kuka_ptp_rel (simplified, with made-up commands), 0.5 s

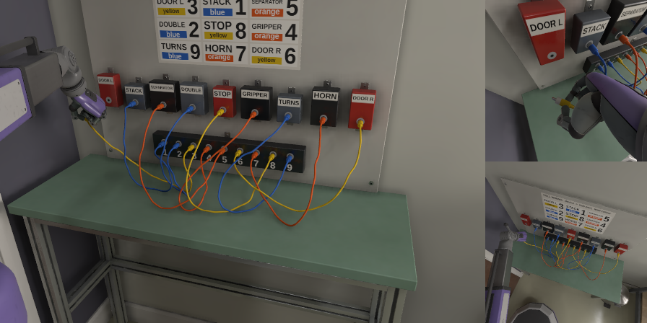R joints -37 90 172 -10 -63 83, 663 462 982, -3 55 -83, 81 -48 -35, 0, tips 18 36 104, 19 59 103, 7 33 70, -8 29 64, -17 31 56. Torso joints 684. Base. Camera -23 -525 1367, 76 49 -42, 53 -85 -1

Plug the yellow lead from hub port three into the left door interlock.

PTP_REL {A1 -1.17, A2 3.86, A3 17.0, A4 -4.02, A5 -11.78, A6 20.72}
